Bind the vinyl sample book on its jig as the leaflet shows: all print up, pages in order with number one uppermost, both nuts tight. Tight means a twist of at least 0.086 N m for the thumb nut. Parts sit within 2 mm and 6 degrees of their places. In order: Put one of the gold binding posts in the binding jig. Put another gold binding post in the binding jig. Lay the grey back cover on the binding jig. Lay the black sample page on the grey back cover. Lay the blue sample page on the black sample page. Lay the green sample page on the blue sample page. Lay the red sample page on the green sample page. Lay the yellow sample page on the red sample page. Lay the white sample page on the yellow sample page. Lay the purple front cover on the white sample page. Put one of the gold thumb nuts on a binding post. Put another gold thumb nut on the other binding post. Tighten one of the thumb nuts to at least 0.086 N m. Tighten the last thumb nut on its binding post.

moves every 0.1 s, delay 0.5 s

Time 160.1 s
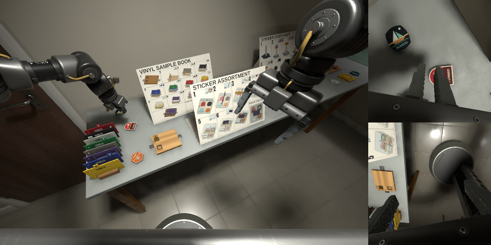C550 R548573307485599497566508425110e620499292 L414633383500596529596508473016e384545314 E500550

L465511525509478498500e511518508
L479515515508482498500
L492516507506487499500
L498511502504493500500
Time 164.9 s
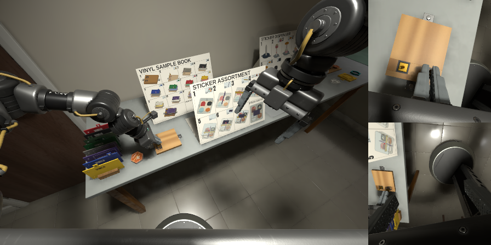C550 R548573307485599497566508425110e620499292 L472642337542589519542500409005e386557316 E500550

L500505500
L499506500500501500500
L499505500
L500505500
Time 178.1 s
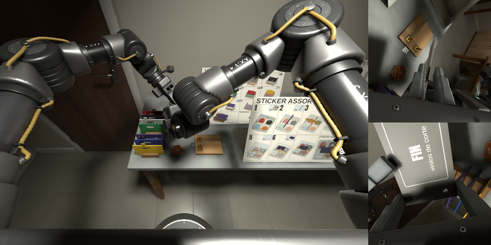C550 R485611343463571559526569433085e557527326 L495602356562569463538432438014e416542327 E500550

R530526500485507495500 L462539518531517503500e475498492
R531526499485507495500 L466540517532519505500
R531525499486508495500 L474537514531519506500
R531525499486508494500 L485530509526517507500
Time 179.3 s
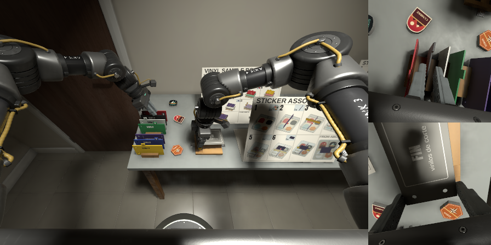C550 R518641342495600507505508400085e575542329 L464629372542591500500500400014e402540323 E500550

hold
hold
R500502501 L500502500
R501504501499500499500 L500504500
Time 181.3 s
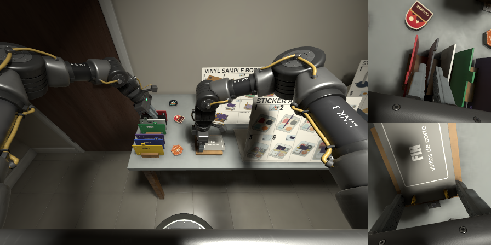C550 R520651341500600500501500400085e571550330 L464636372542591500500500400008e403545324 E500550

hold
R500500500
hold
hold
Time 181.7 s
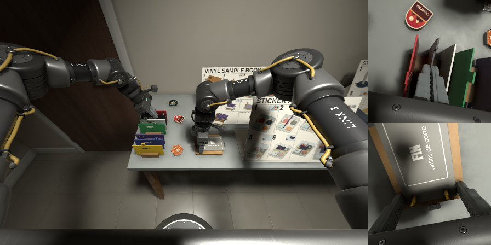C550 R520652341500600500501500400100e571551330 L464636372542591500500500400002e403545324 E500550

R499495501503498502500 L500495499
R498490501506497504500 L500490499
R495482500509495505500 L500483499
R489476498511493506500 L501475500
R482470496512493506500 L500468500e498477496
R479467495512493505500 L500464499500499500500e498475495
R477465495512493505500 L504462497496497498500e499478495
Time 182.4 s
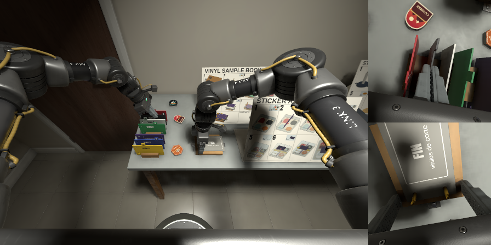C550 R519650342497600504503504400100e573549330 L464634372542591500501500400002e403544323 E500550

R477465495512493505500e490473496 L511464494491494497500
R477465495512493505500 L521470490486491496500
R477465494513494505500 L529478485483488495500
R477465494513494504500 L534487482481487495500
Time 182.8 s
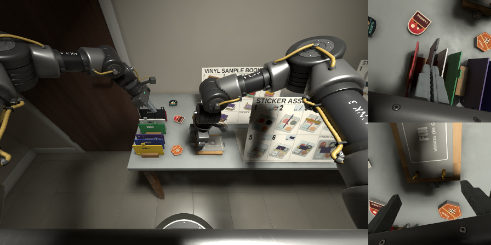C550 R512637340487597520512522403100e574541329 L464621372542591501501500400002e401535322 E500550

R476465494513494504500 L536493481481488495500
R476465495513494504500 L535495482481489496500
R477467496513494503500 L534496482480489497500
R479477501513494503500 L531496484480489498500
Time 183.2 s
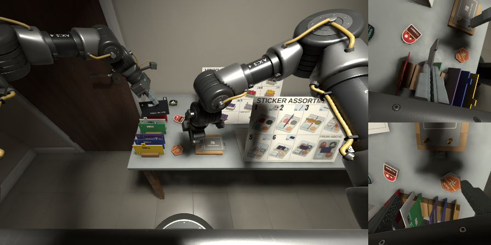C550 R502621338477590537519541411100e569529327 L472608368548587490514481403002e404531322 E500550

R480488507514495503500 L527497486480489499500
R486498509511496502500 L518498491483492499500
R492504508508497502500 L511499494487494499500
R497504505505498501500 L505498498
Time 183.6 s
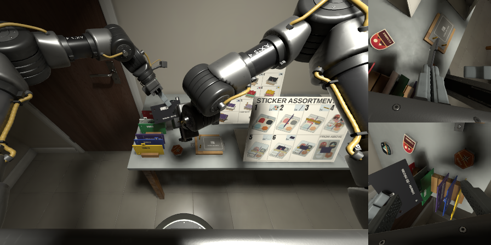C550 R492606336469580551524559423100e560519324 L488605360556579475529453417002e411537325 E500550

L502499499498499500500
hold
hold
R498504504
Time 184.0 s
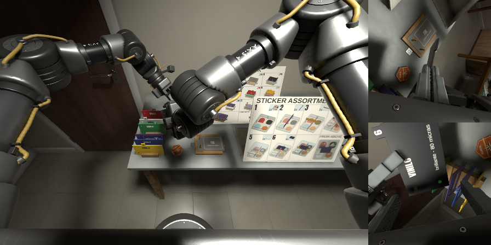C550 R486604339462569561527572436100e554520323 L497604355561570463538433436002e416543327 E500550

R496508509
R496510510
R496509508
R498505504
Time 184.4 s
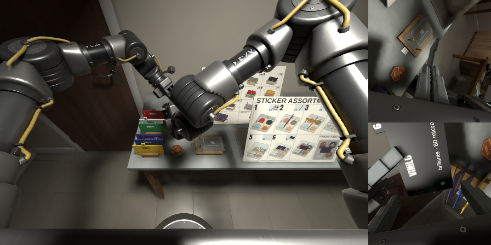C550 R485604339461568562527573437100e554521324 L497604355562569463539432438002e416543328 E500550

hold
R500500500
R500500500500500500460e497497499 L500500499
R500500500500500500460
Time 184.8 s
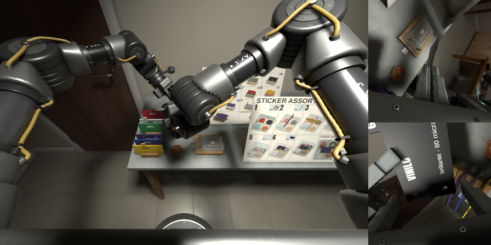C550 R484608343462568562527573437100e555526325 L497604355562569463539432438002e416543327 E500550

R500500499500500500460
R500499500500500500460
R500499500500500500490
R500499500500500500490
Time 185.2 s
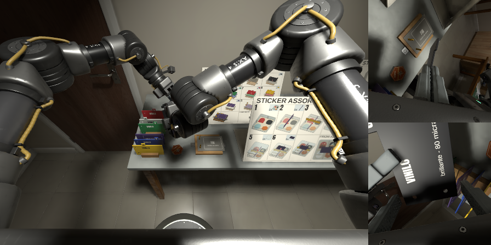C550 R483609343462568562527573437096e555526326 L497604355562569463539432438002e416543327 E500550

R500500500500500500490
hold
hold
hold
hold
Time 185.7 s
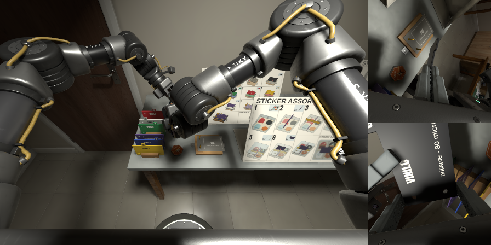C550 R483609343462568562527573437085e555526326 L497604355562569462539432438002e416543327 E500550

hold
R500499500
R499499499
hold
hold
hold
L501500500500500500512
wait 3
R502501500498501499500
R505504500495502499500
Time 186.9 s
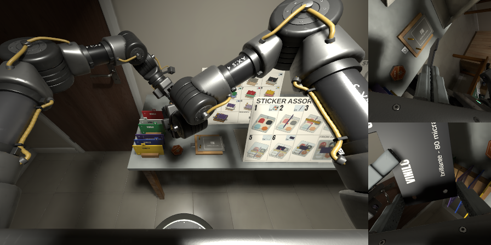C550 R483609343462568562527573437085e554526326 L497604355561569462538432438002e417543327 E500550

R510509499491504498500 L498497502
R516515498487505497500 L494493504
R522519499485506497500 L486489505
R527523499484507497500 L477486505
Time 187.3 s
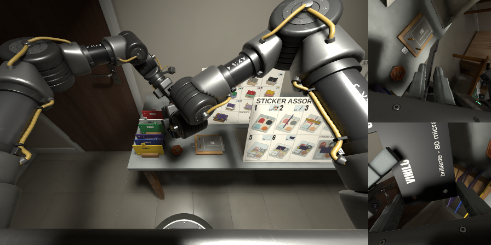C550 R483609343462569561527572436085e554526325 L497604355562569462538432438014e417543327 E500550

R529525499484507496500 L472494496504502500500e473490492
R530526499485507495500 L470512481509504500500e457500487
R530526499485508495500 L469526472516508500500
R530526499485508495500 L469529470522511501500
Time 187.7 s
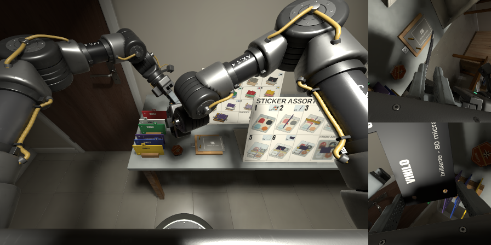C550 R488614343468579553525561425085e558527326 L495602356562569462539432438014e416542327 E500550

R530525499486508494500 L471529471524513502500
R531525499486508494500 L471530471524515503500
R527523498486508494500 L473531474524515505500
R521521498487508493500 L477532479524516506500
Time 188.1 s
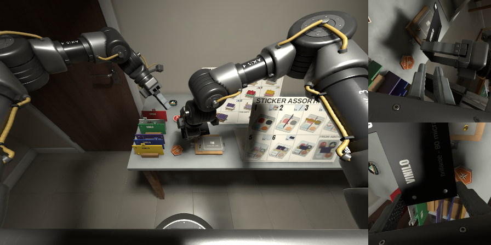C550 R503626342479592533518537409085e571534328 L481606350559574468534441426014e399540322 E500550

R514517498488507493500 L484529487521515506500
R506512498491506494500 L492522495515511505500
R502508499494504496500 L498514500510507504500e505500503
hold
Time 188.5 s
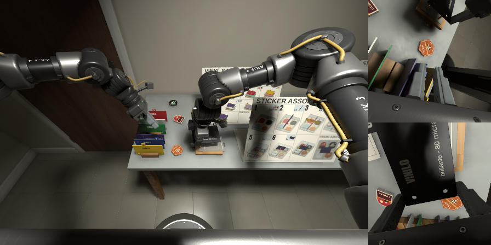C550 R515637342491599514509515402085e576541329 L469619338550585487518474405014e383542313 E500550

L501500500501501501500
hold
hold
hold
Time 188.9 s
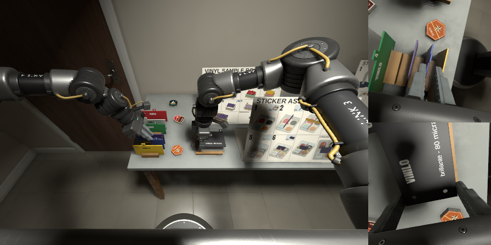C550 R519643341500600500500500400085e572545330 L465629334543590500502499400014e381544312 E500550

hold
R501501500 L500502500
R501502500500500501500 L500504500
R501503500 L500506500
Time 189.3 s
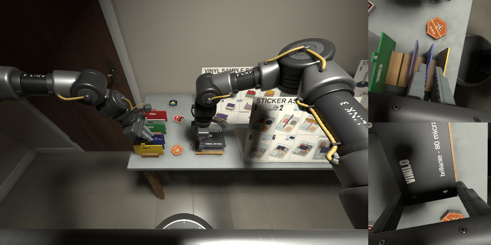C550 R519643341500600500500500400085e571545330 L465629334542591501501500400014e382544313 E500550

R501503500500499501500 L500506500
R501504500 L500505500
R500504499 L500505500
R500505499 L500505499
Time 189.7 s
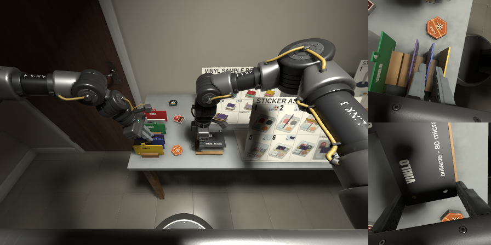C550 R519644341500600500500500400085e572545330 L465630335542591501501500400014e382544313 E500550

R500505500 L500505499
R500504500 L500505500
R500504500 L500505500
R500505500 L500505500
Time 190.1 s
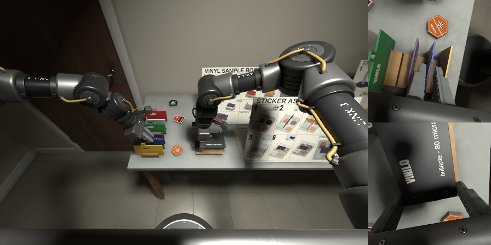C550 R520645341499600500501500400085e573547330 L465632335542591500501500400014e382546313 E500550

R500505500 L500505500500500499486
R500504500 L500503500
R500504500
R500504499
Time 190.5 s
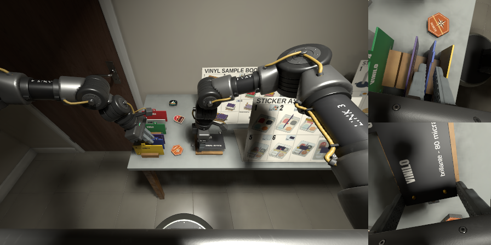C550 R520648341499600500501500400085e572548330 L465635335542591500501500400014e382548313 E500550

R500504499500500500515
R500503500
hold
hold
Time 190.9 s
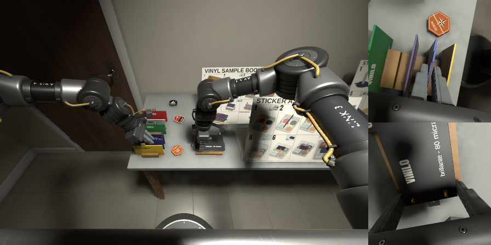C550 R520650341499600500501500400085e572550330 L465636335543590500501500400002e382549313 E500550

hold
hold
R500495500503499501500e504491500 L500495500
R499488500506497503500 L500489500
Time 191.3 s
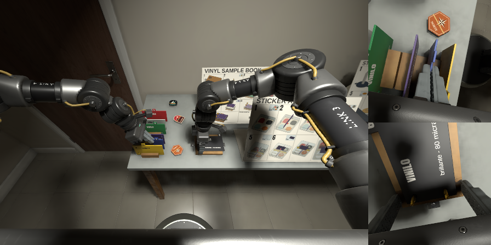C550 R520651341499600500501500400100e572551330 L465636335543590500501500400002e382549313 E500550

R496481495508495505500 L500481499
R492475489511493506500 L500474499
R489471483512493505500 L500467499
R486467479512493505500 L502462500499499500500e501473496
R484465479512493505500 L506461503495497499500
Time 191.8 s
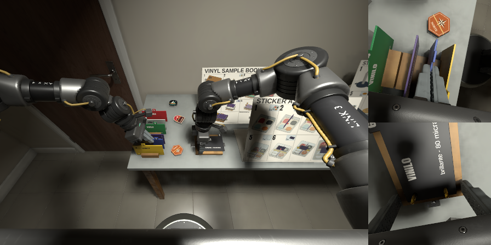C550 R520649341497600504503504400100e574548330 L465634335543590500501500400002e382548312 E500550

R482464483512493505500 L513464508491494497500
R478464489512493505500 L523472514487491496500
R476465495512494504500 L530483519483488495500
R473464501513494504500 L534490522481487495500
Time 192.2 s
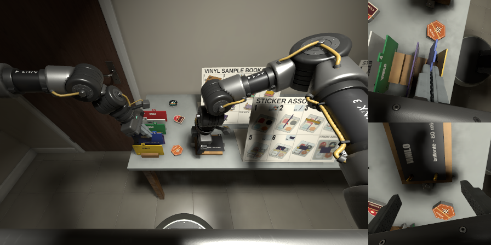C550 R515636335487597521512522403100e576539329 L465620335543590501502500400002e380539311 E500550

R471465506513494504500 L534495522481488495500
R469465508513494504500e476474490 L535496522481488496500
R471468510513494503500 L534496521481488497500
R474479514514494503500 L530496518480488498500
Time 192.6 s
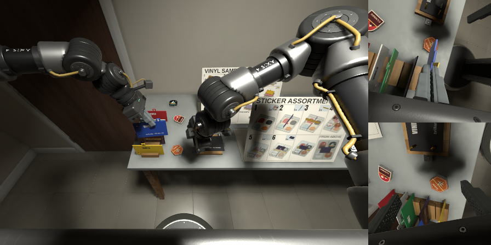C550 R506620329477590537519541411100e569527327 L474608340548587489514480403002e388534315 E500550

R477492518514495503500 L525497515481489499500
R484502516511496502500 L518498511484492499500
R491505511508497502500 L511498507488494500500
R497504504505498501500 L505499503494497500500
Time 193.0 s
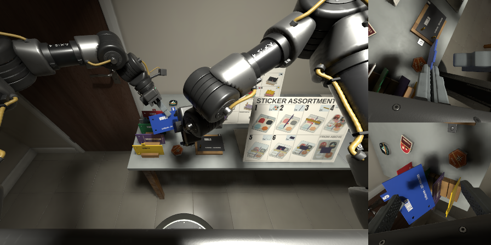C550 R493605333468580551525559423100e559517323 L489605350556578474529452417002e403539323 E500550

L502499500498499500500
hold
hold
R499504505
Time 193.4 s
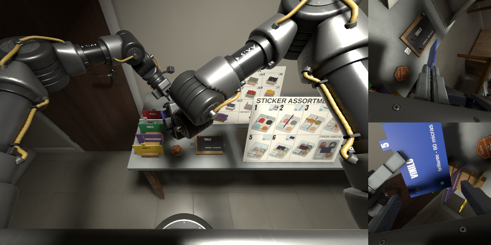C550 R485604339462569561527572436100e554520323 L497604355561570463538433436002e416543327 E500550

R498508509499501500500
R497510510
R496509508
R497505504
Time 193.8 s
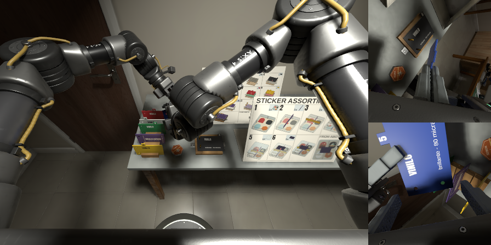C550 R485604339462568563527573437100e553521324 L497604355562569463539432438002e417543328 E500550

hold
hold
R501500500500500500460
R501500500500500500460
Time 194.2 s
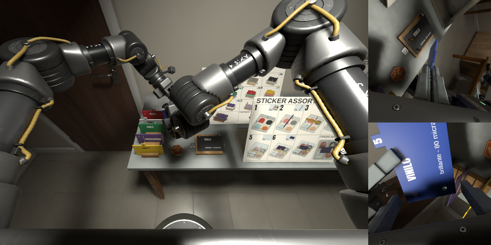C550 R484608342462569562527572436100e554525325 L497604355562569463539432438002e416543327 E500550

R500500500500500500460
R500500500500500500460
R500500499500500500490
R500500499500500500490
R500500500500500500490
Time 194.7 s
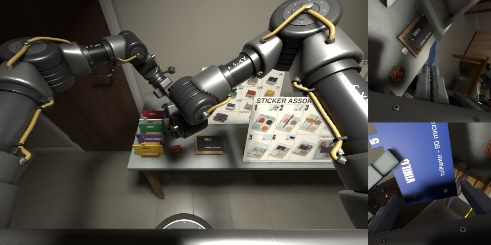C550 R484609343462569562527572436099e555526326 L497604355562569463538432438002e417543327 E500550

L500500500
hold
hold
hold
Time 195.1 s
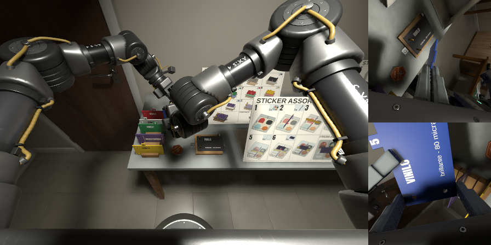C550 R484609343462569562527572436085e555526326 L497604355562569463538432438002e417543327 E500550

hold
L500500500500500500512
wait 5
R501501499498500500500 L498497501
R504504499495501499500 L494493503
R510509499491503498500 L486489507
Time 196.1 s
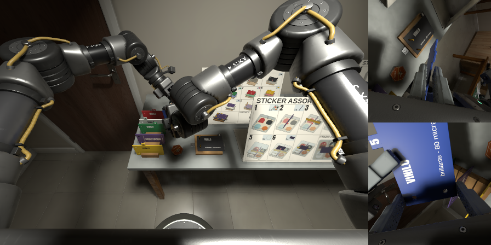C550 R484609343462569562526572436085e555527326 L497604355562569462538432438014e417543327 E500550

R516514498487505498500 L475487509
R521518499485507497500 L467497507504502500500e481487494
R525523499484507496500 L463517500512506500500
R528526499484507496500 L460532495521511501500
R530526499485507496500 L458537495528515502500
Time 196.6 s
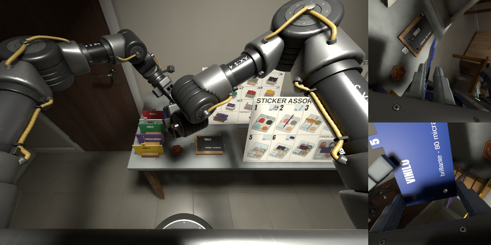C550 R485610343464572559527569432085e558527326 L495602356562569462538432438014e416541327 E500550

R531526499485507495500 L463536497532518504500
R531526499485507494500e514510501 L470537498533520506500
R530525499486508494500 L480531500528518507500
R531524499486508494500 L489524501522515507500
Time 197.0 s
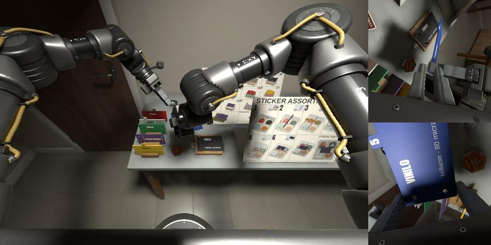C550 R495619343473585544522550416085e567532328 L481605358559574468534441427014e403539323 E500550

R527523499487508494500 L497514502513510505500
R521521498487508493500 L500506501
R513518498488507493500 L501501500501501501500
R506512498491506495500
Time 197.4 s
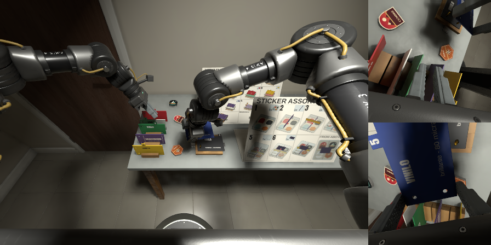C550 R508631343484595526515528405085e574538329 L466622357548587491512483402014e391539318 E500550

R502507498494504497500
hold
R500500500500500499500
hold
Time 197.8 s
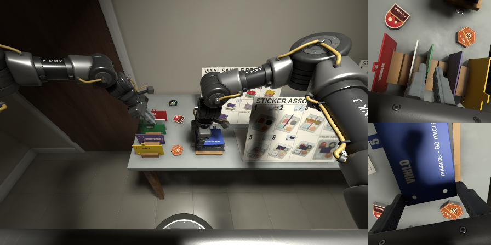C550 R518641342495600507505507400085e574543329 L464627357542591500501500400014e391539318 E500550

R500500500
L499500500
hold
R501500500 L499500500
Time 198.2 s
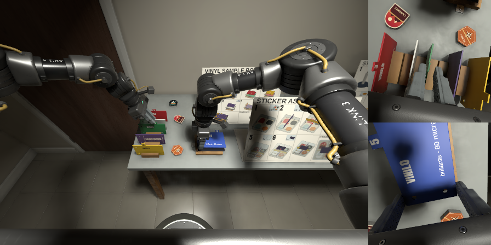C550 R520643341499600500500500400085e572545330 L464627357542591500501500400014e392539318 E500550

hold
hold
hold
R500501500 L500501500e500498500
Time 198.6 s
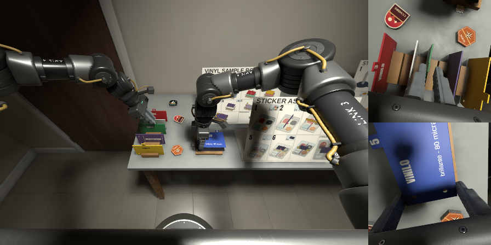C550 R520643341500600500500500400085e572545330 L464627357542591500501500400014e392539318 E500550

R501503500 L500503500e500499500
R501504499 L500505500e499501500
R501505499 L500505500
R500505500 L500505500
R500505500 L500506499
